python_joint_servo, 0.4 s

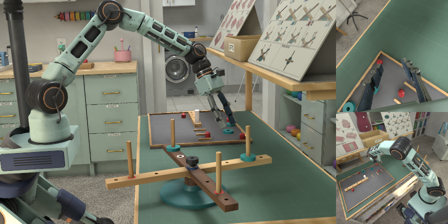R joints -38 41 -26 85 -13 44 -109, 655 97 830, 35 -34 -87, -69 -73 1, 58. Torso joints 200. Base. Camera 336 -1324 1204, 7 97 -22, 100 -8 -4
arm.servo_j([-0.657, 0.709, -0.462, 1.488, -0.230, 0.767, -1.905])
arm.gripper.move(0.058)
torso.move(0.200)
base.move(0.000, 0.000, 0.000)

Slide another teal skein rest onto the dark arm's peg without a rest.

arm.servo_j([-0.630, 0.853, -0.357, 1.227, -0.123, 0.897, -1.997])
